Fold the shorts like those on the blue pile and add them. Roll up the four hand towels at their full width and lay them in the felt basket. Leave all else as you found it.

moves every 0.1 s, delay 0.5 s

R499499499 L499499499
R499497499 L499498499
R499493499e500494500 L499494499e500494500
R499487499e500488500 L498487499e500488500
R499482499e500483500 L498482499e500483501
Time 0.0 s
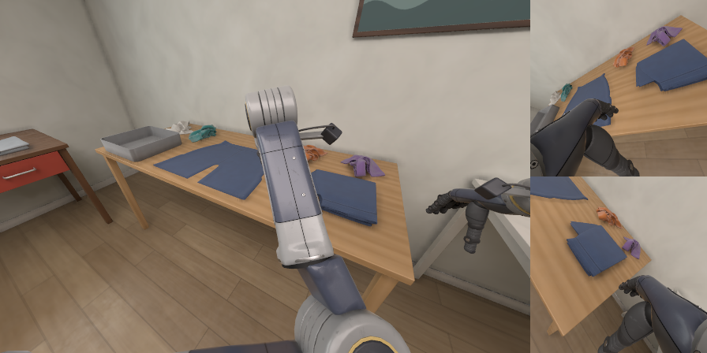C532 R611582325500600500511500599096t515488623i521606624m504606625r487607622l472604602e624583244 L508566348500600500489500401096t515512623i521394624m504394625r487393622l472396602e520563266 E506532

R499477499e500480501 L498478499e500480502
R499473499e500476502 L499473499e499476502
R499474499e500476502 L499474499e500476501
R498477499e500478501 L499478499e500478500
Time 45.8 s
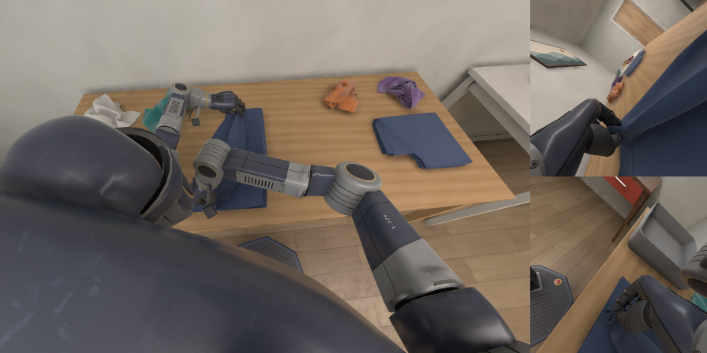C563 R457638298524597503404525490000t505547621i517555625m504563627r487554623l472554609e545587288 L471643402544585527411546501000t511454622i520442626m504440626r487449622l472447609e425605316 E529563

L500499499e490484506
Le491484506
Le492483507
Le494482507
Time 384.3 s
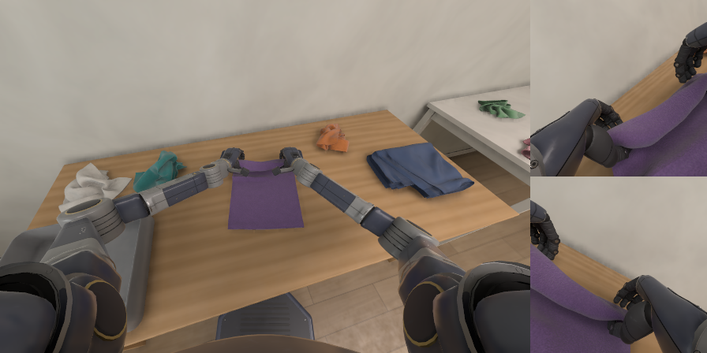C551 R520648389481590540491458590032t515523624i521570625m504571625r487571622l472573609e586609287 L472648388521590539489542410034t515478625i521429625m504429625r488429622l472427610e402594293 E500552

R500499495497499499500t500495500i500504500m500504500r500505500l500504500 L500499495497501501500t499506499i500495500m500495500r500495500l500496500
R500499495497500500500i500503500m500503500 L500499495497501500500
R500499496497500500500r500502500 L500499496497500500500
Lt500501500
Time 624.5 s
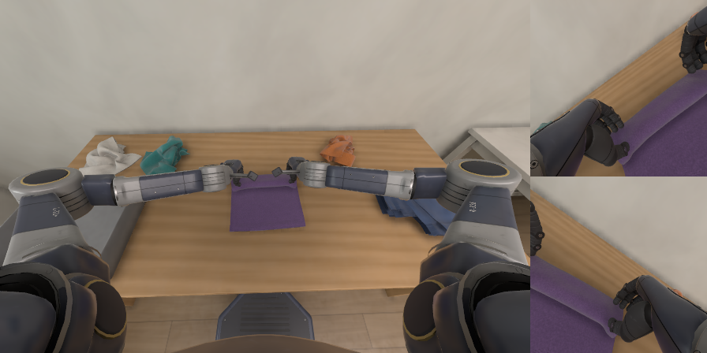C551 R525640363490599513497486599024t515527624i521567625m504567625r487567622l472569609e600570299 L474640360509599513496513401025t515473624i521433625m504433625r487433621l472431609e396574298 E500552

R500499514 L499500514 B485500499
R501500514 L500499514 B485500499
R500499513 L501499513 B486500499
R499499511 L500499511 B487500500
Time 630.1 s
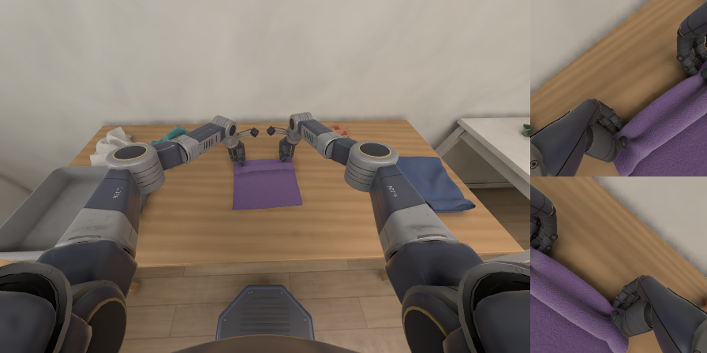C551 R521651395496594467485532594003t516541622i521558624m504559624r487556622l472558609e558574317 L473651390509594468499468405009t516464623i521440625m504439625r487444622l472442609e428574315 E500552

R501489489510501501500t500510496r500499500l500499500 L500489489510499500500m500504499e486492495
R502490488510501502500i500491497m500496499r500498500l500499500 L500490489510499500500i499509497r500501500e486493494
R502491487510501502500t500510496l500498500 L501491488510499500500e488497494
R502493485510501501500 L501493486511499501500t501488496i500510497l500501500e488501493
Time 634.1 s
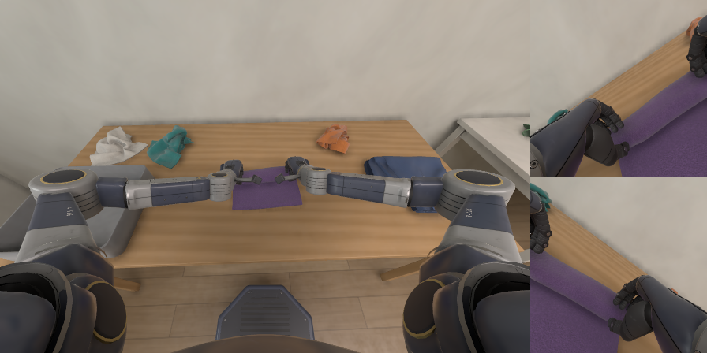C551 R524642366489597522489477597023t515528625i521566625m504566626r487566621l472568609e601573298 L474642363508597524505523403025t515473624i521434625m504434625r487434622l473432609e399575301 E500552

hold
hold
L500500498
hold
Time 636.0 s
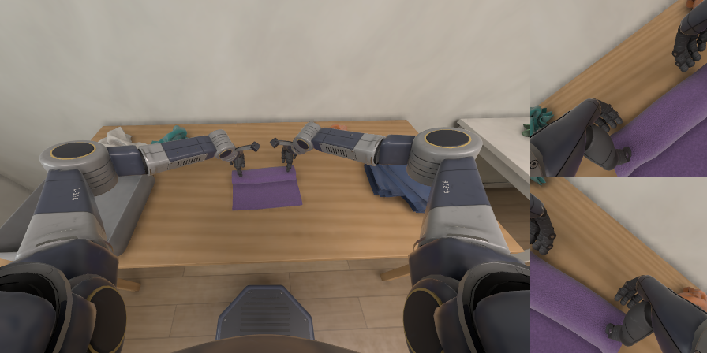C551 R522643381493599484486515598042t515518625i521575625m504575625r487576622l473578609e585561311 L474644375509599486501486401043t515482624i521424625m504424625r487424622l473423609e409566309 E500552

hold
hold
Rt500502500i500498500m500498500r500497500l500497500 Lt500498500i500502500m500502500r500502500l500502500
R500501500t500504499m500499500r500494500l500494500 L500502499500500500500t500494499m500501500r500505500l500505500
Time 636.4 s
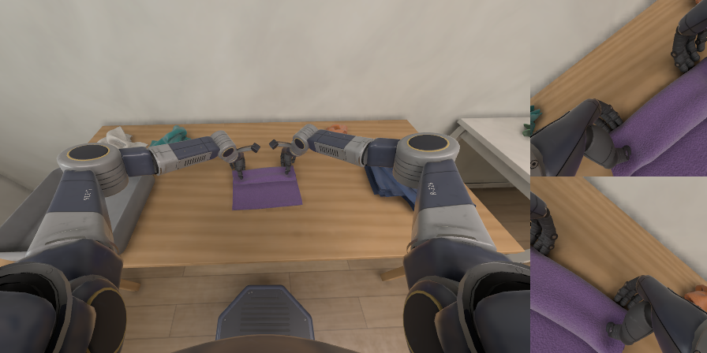C551 R522650381494597478485521597039t515520625i521574625m504574625r487575622l473577609e580566313 L474650375509597479500479402040t515480624i521426625m504426625r487427622l472425609e412569310 E500552

R500501500499500500500t500503500i500497500m500498500r500497500l500497500 L500502500499500500500t501487498i500506499m500503499
R500501500t500504499m500500501r500495500l500495500 Lt501481496i500508498m500504499
R500501501499500499500t501509499i500496499m500498500 L499502500499500500500r500502500l500502500
R500501501498500499500t500505500i500495500m500495500r500496500l500496500 L499502501499500500500t501485497i500506499m500504500r500502500l500502500
R500501501 L499502501498500500500m500504500r500503500l500503500
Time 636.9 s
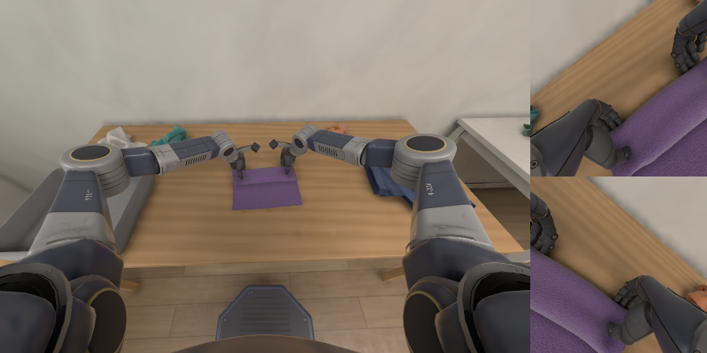C551 R522650382494597477485522596038t515520625i521573625m504573625r487574622l473576609e579566313 L474650376509597478500478402039t515481624i521426625m504426625r487426622l472424609e413570311 E500552

R500501501499500500500t499504500i500497500m500495500r500496500l500496500 L500502501498500500500t500490498i500504500r500503500l500503500
R500501501498500500500t500505500i500496500m500495500 L500502501498500500500t500490498i500505500m500503500r500504500l500504500
R500501500498500500500t500506500 L499502500498500500500t500490497m500503499
R501501500t500508498i500497499m500499499r500496500l500496500 Lt500489497i500505499m500503499r500504500l500503500
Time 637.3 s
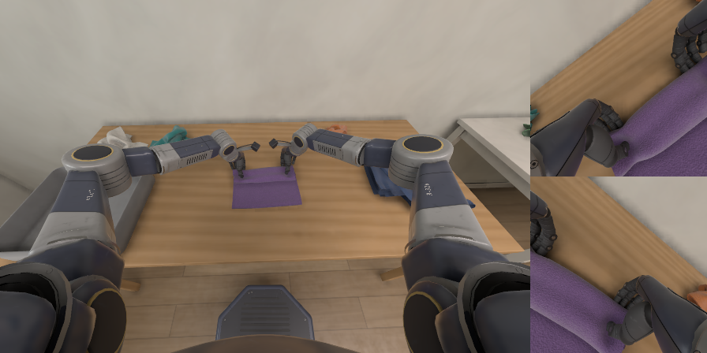C551 R522650382495597475485524596034t515522624i521570625m504572625r487568622l473570609e578567314 L474650376510597476500476403025t516471623i521433624m504430624r487431622l472429609e413570311 E500552

Rt501516496i500493498m500497499r500495500l500495500 Li500505499m500503500l500503500
Rt501521494i499490497m500495498 Lt500489497i500505499
Rm500495499 Li500505499m500503500r500502500
Lt500488497i500506499l500502500
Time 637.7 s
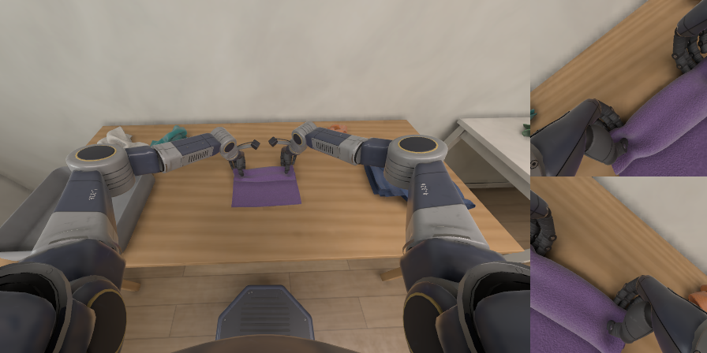C551 R522650383495596472485527595028t515523625i521566625m504566625r487564622l473566609e576568314 L474650377510596473500473404017t516467623i521436624m504434624r487434622l472433609e415571312 E500552

Ri500495499r500499500 Lr500502500
Rt501514496i500495499l500499500 Lm500503500
Rt501515496m500497499r500498500 Lt500487496i500507499r500502500l501502500
Ri500494498 Lm500504499r500502500
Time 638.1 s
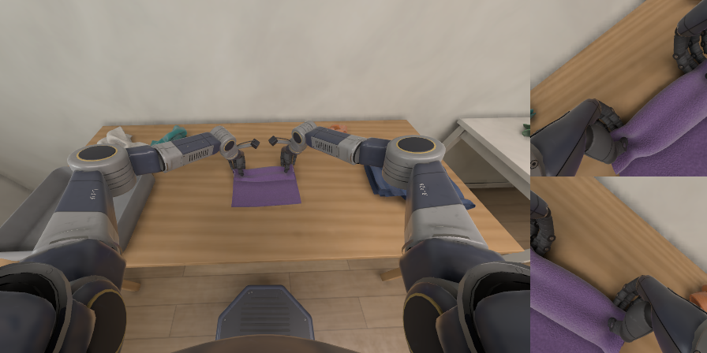C551 R522650383495596471485528595018t516530624i521561624m504563624r487560622l472561609e576568315 L474650377510596472500472404014t516466623i521438624m504437624r487438622l472436609e415571312 E500552

Rl500499500 Lt500486496i499507498r500503500
Rt501515495m500496499r500498500l500499500 Li499507498m500504499l500502500
Ri500494499 Lt500486495
Rl500499500 Lt500485495i500507498r500502499
R501500499502500499500 L499501498502500501500i500508498m500504499l500501500
R501496497505501500500t501516495i499494498l500499500 L499497496505500501500
R502493495508501501500m500496499r500499500l500499500 L499494494508499501500
R502491494509501501500e515487495 L499492493509499501500r500502500l500501500
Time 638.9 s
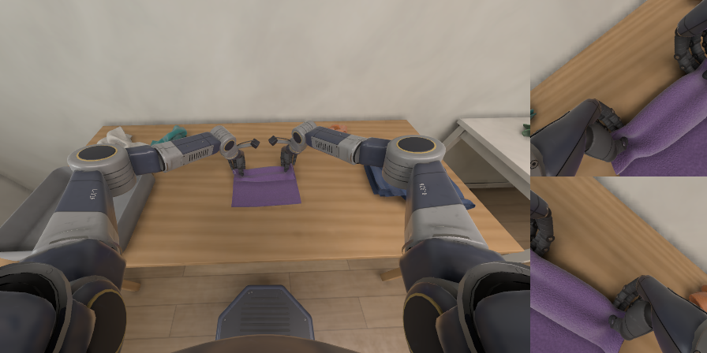C551 R522650383495596471485528595012t516532624i521558624m504561624r487557622l472559609e576568315 L474650377510596472500472404011t516465624i521440625m504440624r487442622l473441609e415571312 E500552

R502489492509501501500i500493498r500498500l500499500e513485496 L499491492509499501500t501486495i500508498e491492496
R502489490509501501500 L499490491509499500500e491491496
R502489489510501501500t500514495 L500489490510499500500
R502490489510501501500i500492498m501496499l500499500 L500490489510499500500t500486495i499508497m500504499l500501500
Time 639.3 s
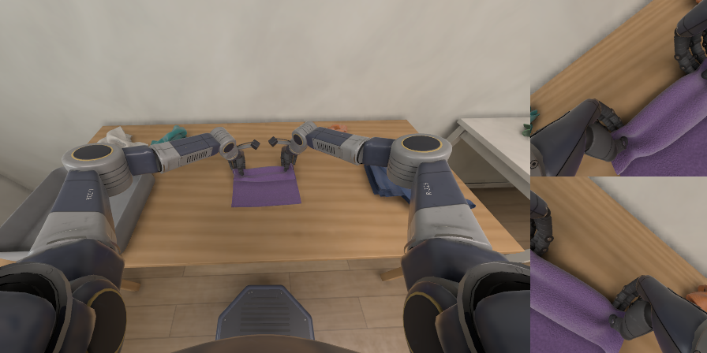C551 R522649382494597476486523596010t516534623i521558624m504560624r487557622l472558609e578567314 L474649376509597477500477403009t516464623i521441625m504441625r487443621l473442609e414570311 E500552

R502491488510501502500 L500491489511499501500
R502493486511501502500 L500493487511499501500
R502494485511501501500t500515495r501498499 L501494486511499500500t501486495
R502494485511501501500l500499500 L501493486511499500500
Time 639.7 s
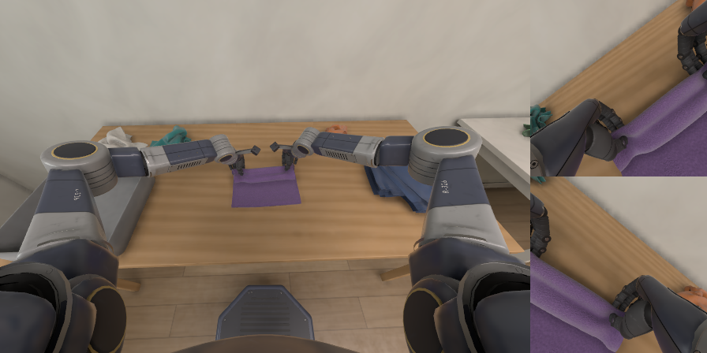C551 R523645379493599490487509599009t517535623i521558625m504559624r487556622l472557609e585561311 L474645374509599491502491400008t516463623i522441625m504441625r487445622l472443609e409566309 E500552

R501495486511501501500i499491497m500496498e514515489 L500495486511499501500e494508494
R501497486511501501500m500495498 L501498486510499501500
R502499485510500501500r500498500 L501499487510499500500m501505498
R502500485510500501500 L501499487510499500500
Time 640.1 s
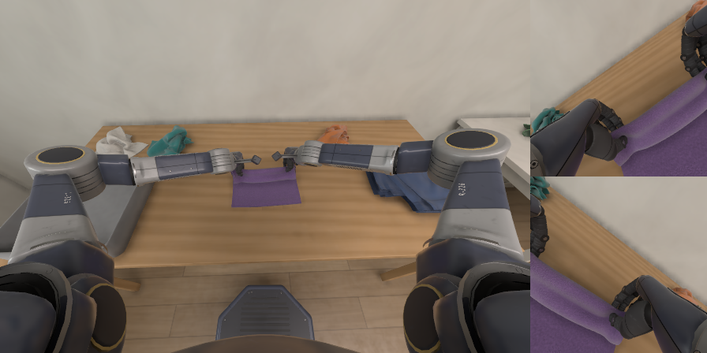C551 R523641375490599506488493599008t517535623i521558625m505559625r487556622l472556609e592559307 L474642369508599508503508400007t516463623i521440625m503441625r487445622l472444609e404566306 E500552

R502501486510501501500 L500501486510499501500
R501503486509501501500 L500503486510499501500
R501504487509501501500e506523486 L501505487509499500500e501515495
R502505487509501501500e505523485 L501505488509499500500e502514496
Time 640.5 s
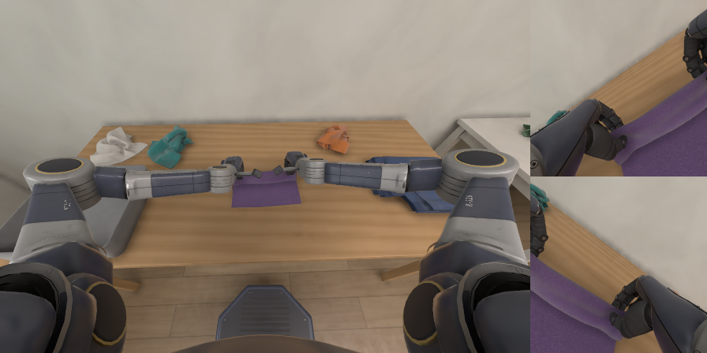C551 R523640369489597523490476597007t517536623i521558625m504559625r488555622l472555609e598566302 L475640364508597524504524403007t516462623i521440625m503440625r487445622l472444609e401571303 E500552

R502506486510501501500e505525482 L501506487510499500500e502516495
R502508483511501502500e504527479 L501508484511499500500
R501509484509501501500 L501508484509499500500
R500508487506500501500 L501507488505500500500
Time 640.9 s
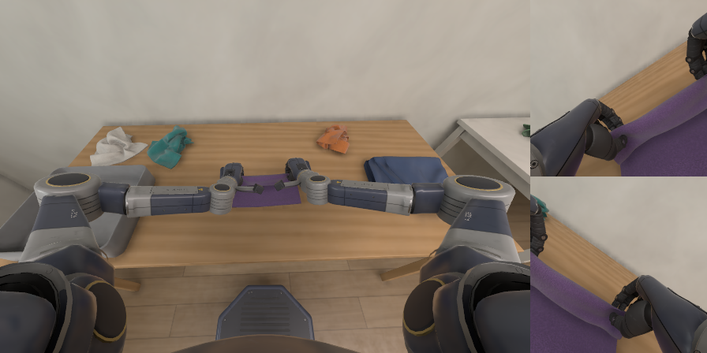C551 R524640364487592536491463592007t517536623i521558626m504559625r487555622l472555609e603577295 L475641359507592538506538408007t517462623i521440625m504440626r487445622l472444609e399579299 E500552

R500505493 L500506493502500500500
R500502497
hold
hold
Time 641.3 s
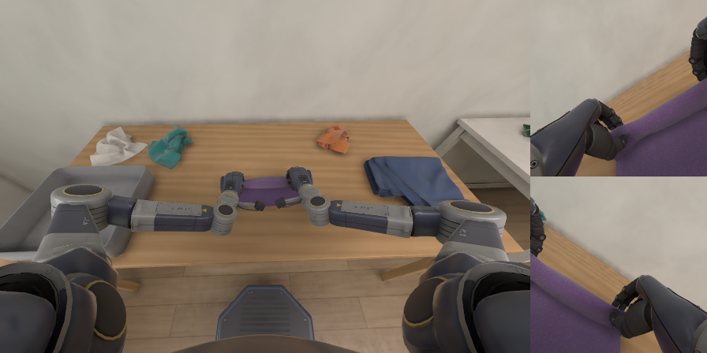C551 R524643358486585550494449586007t517536623i521558626m504559625r487555622l472555609e605588287 L476644354507585552507551415007t517461623i521439625m504440626r487445622l472444609e400586297 E500552

hold
R501499499504501500500 L499499499504499501500
R502499499507501500500t500512496i499491497 L498499499507499501500t500488496m500505498
R503499499500500500500t500510497i500492497m500496498 L498499499500500500500t500490497i499508498m500504498
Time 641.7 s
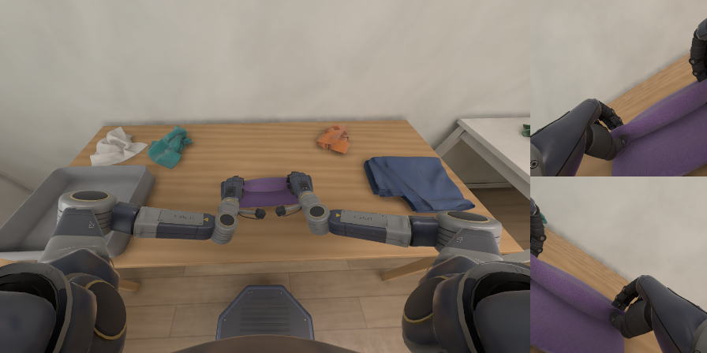C551 R524645356485584553494446584007t517536623i521558626m504559625r487555622l472555609e605593284 L476645352507584555507554416007t517461623i521439625m504440626r487445622l472444609e401589296 E500552

R502498500491499499500t500509498i500493498m500497499 L498498499491501499500t500492497
R501498500488499498500t499506498i500495498m500498499r500500499l500502500 L498497499488501500500t499495498i500506498m500503498r501499500l500498500
R501498499489499498500t498500500i499501499m500502500r500505499l500507500 L498498499489501500500t499502500i500501499m500499499r500495500l500494500e495486504
R502496499489500498500t498496500i499504499m500504500r500508499l501507500 L498497499489500500500t499506501i500498500m500497500r500492500l500492500
R501495499489500498500t498495500i500505500m500505500r500509500l500507500 L499495499489500500500t498508501i500496500m500496500r500492500l500493500
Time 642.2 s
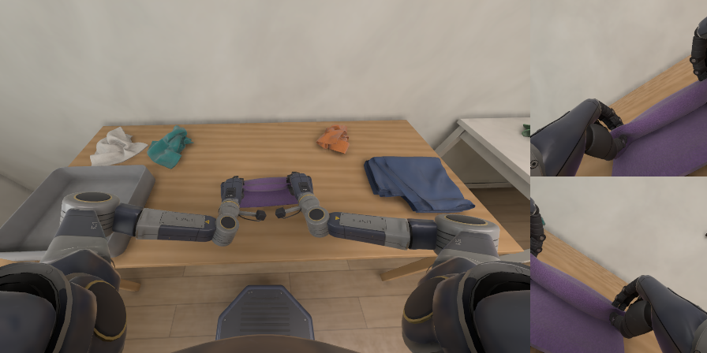C551 R525645356486581557495442581007t517537623i521559626m504559625r487555623l472555609e605595282 L476645352506581559507558419007t517461623i521439625m504440626r487445622l472444609e402591296 E500552

R500494499490499499500t498494500i500506500m500506500r500508500l500507500e499476514 L500494499490501499500t498508501i500495500m500495500r500494500l500494500
R499494499491499499500t499495500i500505500m500505500l500506500e498476514 L499494499491501499500t499507501r500496500l500496500
R499493501490499499500t499496500i500503500m500502500r500502500e497473515 L500493501490501500500t500503500i500498500m500498500l500497500
R499491502489499499500t500498500m500501500r500501500l500503500 L500491502489501500500i500499500m500499500r500498500l500497500
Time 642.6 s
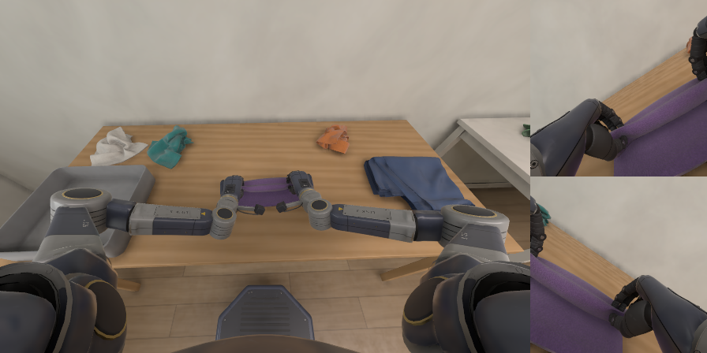C551 R525645355486588545492454589009t517535624i521559625m504559625r487556622l472557609e606588286 L475645351507588546506546411009t516463623i521439625m504440625r487443622l472442609e400586296 E500552

R500490503489499498500t500500501 L500490503489501500500l500498500
R499490503490499498500t500501500l500501500 L500490503489501499500e500479506
R499493501493499499500 Le502485505
L501497499498501500500
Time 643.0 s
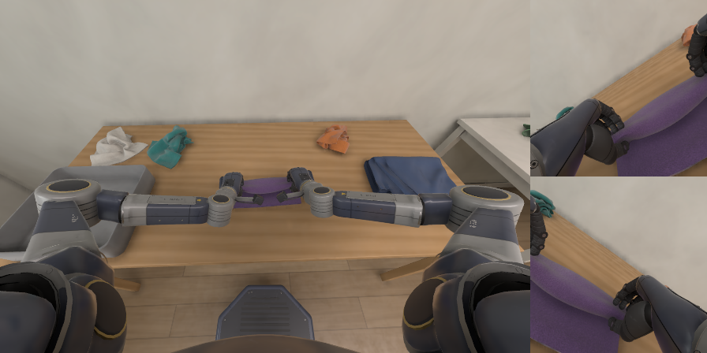C551 R525643355488595530491468594023t515528624i521566625m504566625r487566622l472567609e606579292 L475643351508594532505532405024t515473625i521434625m504434625r487435622l472433609e398580297 E500552

hold
L500499499
R500500500499500500500t500495500i500504500m500504500r500505500l500505500 L499500501499500500500t500504500i500496500m500496500r500496500l500496500
R499503506494499499500t500488500i500511500m500511500r500511500l500511500 L499503506494500500500t500511500i500488500m500488500r500489500l500488500
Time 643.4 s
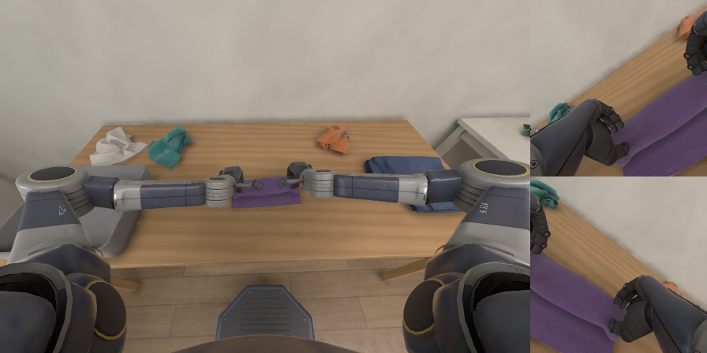C551 R525639356490598514489484598026t515526625i521567625m504567625r487567622l472569609e604566297 L475640351508598515504515401025t515473624i521433625m504433625r487433622l472431609e397572300 E500552

R498504513489499498500r500511500 L499505512489501500500i500489500r500489500
R497505516486499498500l500507500e479477518 L499505515486501500500e503494505
R497505516486499498500e478481517 L500504515485501499500e510488510
R498504516486499498500e478490515 L501505514485501499500e507489508
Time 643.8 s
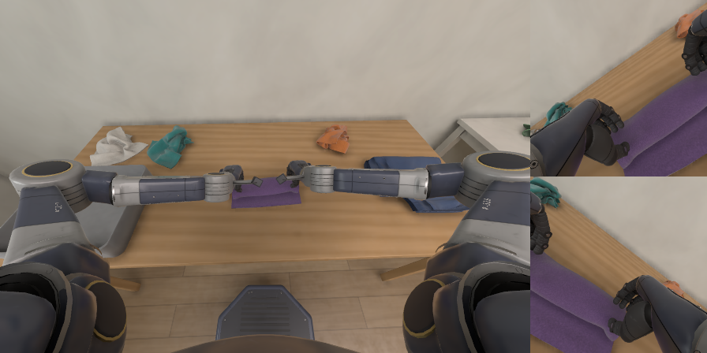C551 R525639356490599512488487598025t515527624i521567625m504567625r487567622l472569609e603564298 L475639351508599513503513401025t515473624i521433625m504433625r487433622l472431609e398570300 E500552

R498505514486499499500t500501500i500499500m500499500r500499500l500499500e480499513 L501505513487501500500t500499500i500501500m500501500r500501500l500501500e514495511
R498509508490499500500 L501511507491501500500t500499500e510502507
R499515501495499500500i499500500m499500500r500498500l500498500 L500515503495501499500m501500500r500502500l500502500e507506504
R500517498496500499500t501505500i500498500m500499500r500494500l500494500 L500516499496500499500t500495500i500502500m500501500e505509502
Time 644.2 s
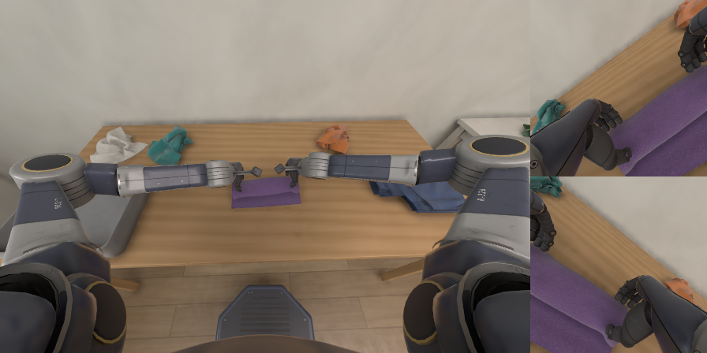C551 R525641360492600497487502599046t515516624i521578625m504578625r487578622l472580609e597557303 L475641356508600499503499400046t515483624i521422625m504422625r487422622l472419610e400568302 E500552

R500514498496500499500t501500500i500500501m499500500r500498500l500498500 L500514498496500500500t500499500i500501500m499500500r500502500l500502500
R500508499t500504500i500498500m500498500r500496500l500496500 L500508499t500495500i500503500m500502500r500505500l500506500
R500503499499500500500t500499500i500499500m500499500r500503500l501503500 L500503499499500500500t501493499i500504500m500503500r500506500
Lt501495499i500502499m500501500
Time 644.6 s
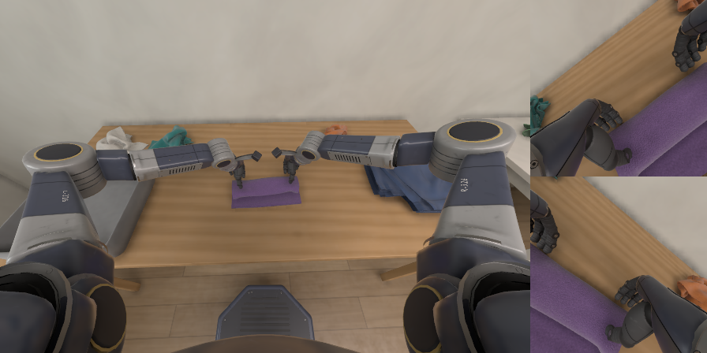C551 R524644365494597478485521597046t515516624i521578625m504577625r487578622l472580609e590556309 L475644360509597480501479402046t515484624i521422625m504422625r487422622l472420609e405565306 E500552

Rr500503500 Lm500501500r500503500l500503500
Rt500501500i500498500m500498500r500498500l500499500 Lt500497500i500501500r500503500
R500501499t500505500i500497500m500499500r500494500l500494500 L499502499t500493499i500503500m500502500
R500501500t500511498i500494499m500497499 L499502499499500501500t501488498i500505500m500503500
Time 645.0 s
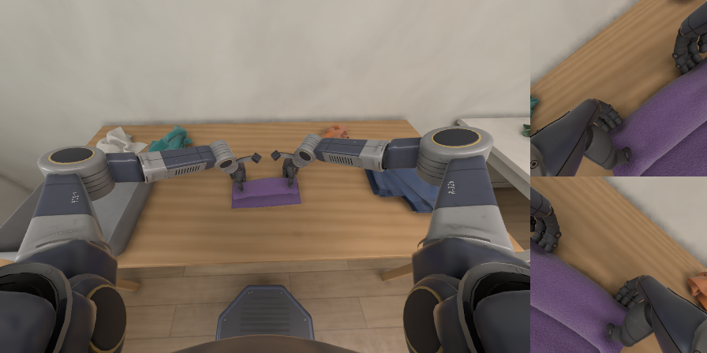C551 R524650365495596473485526595044t515518624i521577626m503577625r487574622l472576609e587560310 L475650361510596474500474403043t515482624i521424625m504424625r487424622l472423609e407568307 E500552

R500501500499500500500t501518497i500491498m500496499r500495500l500495500 L499502500t501483497i500507499m500504500
R500501500t501518496m500495499l500497500 L499502501499500500500t501483497i500507499l501501500
R500501501499500499500i500494499r500497500l500497500 L499502501498500500500t501485497i499507499m500504500r500502500l501503500
R500502501499500499500t501511498i500495500m500496500r500497500l500497500 L499502500498500500500t500487497i499506499m500504500r500504500l500504500
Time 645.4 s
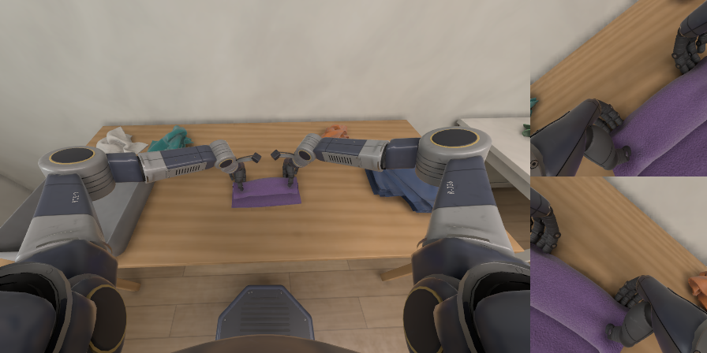C551 R524650365495596472485527595043t515517624i521575625m504576625r487576622l473579609e587560310 L475650361510596474500474404040t515480624i521427625m504426624r487429622l472428609e407568308 E500552

R500502501498500500500t500509498i500495500m500496500r500496500l500497500 L499503501498500500500t500488497i500506499m500504500l500504500
R501502501498500500500t500509498i500495499l500497500 Lt500487497i500506499m500504500r500504500l500503500
R501502500t500510498i500494499m500496500r500496500l500496500 L499502500499500500500l500503500
Rt500510498m500496500 Li500505499r500503500
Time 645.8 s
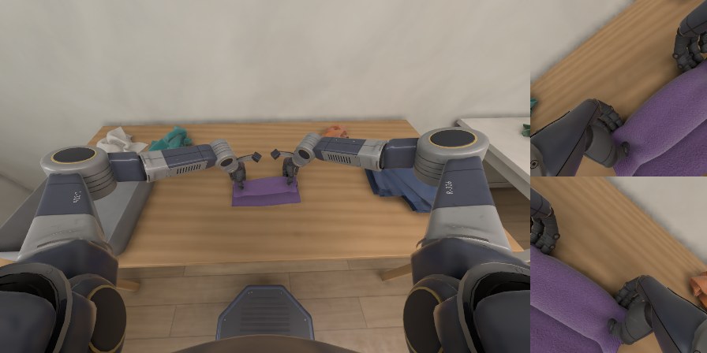C551 R523650366495596471485528595027t516528623i521568624m504572624r487570622l473572609e587561311 L475650361509596473500472404027t516473623i521432624m504429624r487431622l472428609e407569308 E500552

Rt500510497r500497500l500497500 Lm500503500r500503500l500502500
Rt500511497i500496499m500496499r500497500l500497500 Lt500489497l500502500
Ri499495499r500497500 Lt500486496i499506499m500503499r500503499
Rt500511497 Lt500485496m500503499
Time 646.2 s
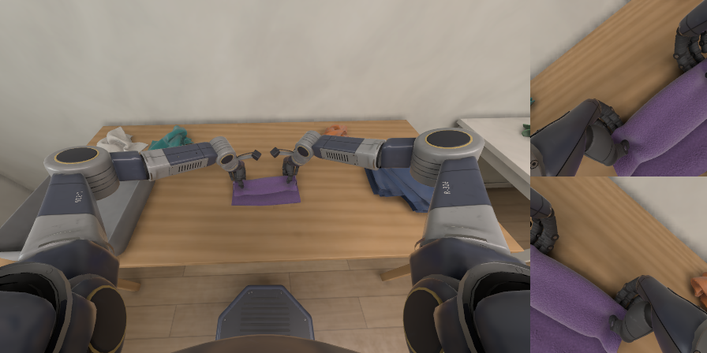C551 R523650367495595469485530594020t516532622i521564624m504568624r487566622l473568609e585561311 L475650362510595470499470405021t516471623i521436624m504433624r487434622l472433610e408569309 E500552

Rt500511497m500498500l500499500 Ll500501500
Rt500512497i500495499m500498500r500499500l500499500 Lt500484496i500506499r501502500
Rr500498500l500498500 Lt500484495m500503499l500501500
Rm500498500 Lr500502500l500501500
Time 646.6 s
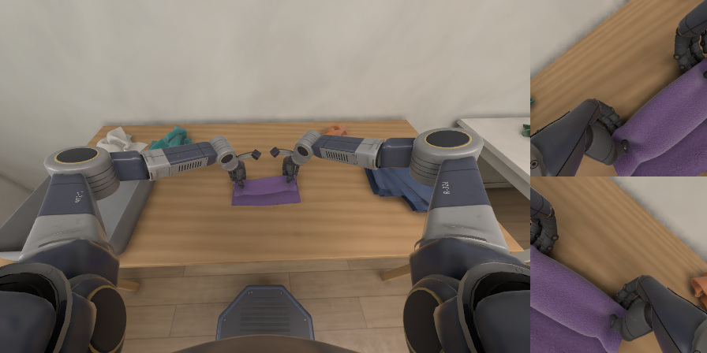C551 R523650367496595468485531594015t516533622i521562624m504565624r487563622l472565609e585561311 L475650362510595469499469405020t516470624i521437624m504435625r487436622l472435610e408569309 E500552

Rt501513496i500494499m500497500r500498500l500498500 Lt500484495i500507498m500504499r500502500l500502500
hold
Rr500498500
Rt500514496i500494498m500497500l500499500 Lt500483495
hold
Ri499493498r500498499l500499500 Lr500501500
Rt501515495l500499500 Lr500502500
Rm500497499l500499500 Lm500504499
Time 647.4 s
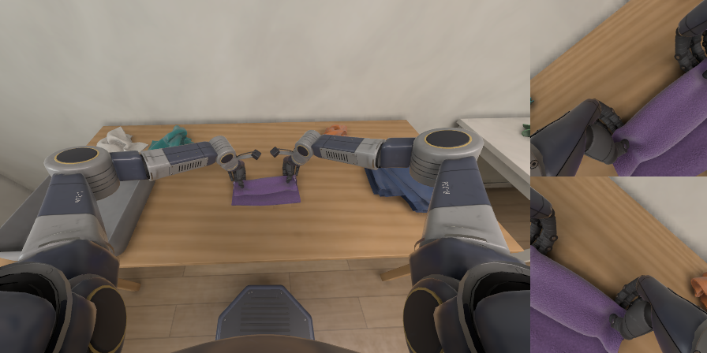C551 R523650367495595468485531594011t516534623i521560624m504561624r487559622l472560609e585561311 L475650362510595469499469405017t516469624i521439625m504437624r487440622l472439609e408569309 E500552

Ri500493498r500498500l500499500
R501502498501500500500 L499502499502500501500
R502498496505501500500 L499498497506499501500
R502494495509501501500 L499494495509499501500
R502491494510501501500 L498491494510499501500
R502490493511501501500l500499500e509487495 L498490493511499500500t500484495i499507498l500501500
R502490491511501501500i499492498 L499490492511499500500
R502489489510501501500 L500489490510499501500t500485495i500508498
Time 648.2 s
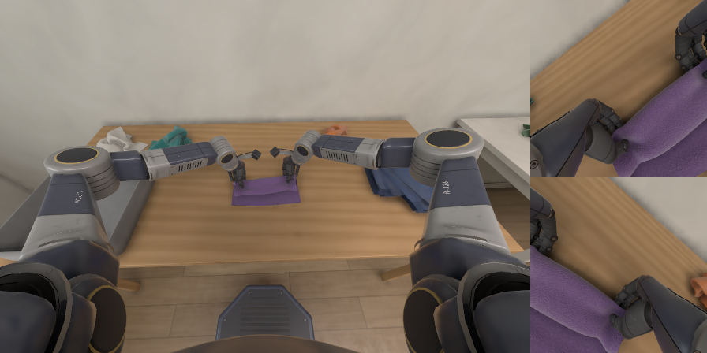C551 R523650367495595469485530594010t516534624i521559625m504560624r487557622l472558609e586561311 L475650362509595470499470405017t516469624i521439625m504437624r487440622l472439609e408569309 E500552

R502489489510501502500 L500489489510498501500m501504499e494499496
R502490489510501502500t501514496i500491497m501496499r500498500 L500490489511499500500r500502500e495500496
R502492487510501501500 L500492488511499500500i499509497m500505499
R502493486511501501500 L500493487511499501500t500486495l501501500
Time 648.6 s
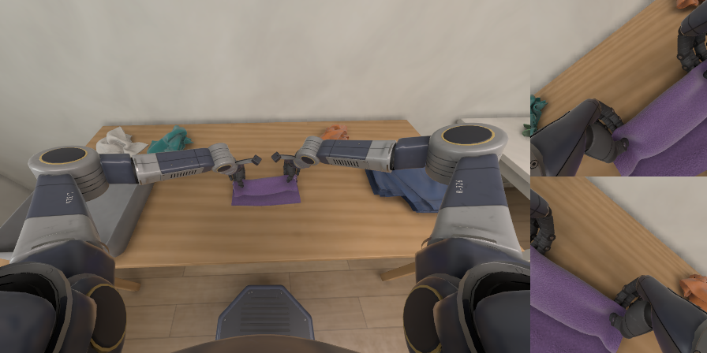C551 R524647365494598483486516598009t516536623i521560625m504560625r487557622l472558609e590557308 L475647360509598484501484401015t517467624i521438625m504437624r487440622l472439609e404567306 E500552

R502494485512501501500t500514495i499490497m500495498r501498499l500499500e514515488 L500494486511499501500i499510497r500502499e498506497
R502494485511501502500 L500494486511499500500e498511495
R502497486511501502500 L501496486511499500500
R502499486510501501500l501499500 L501499486510499500500
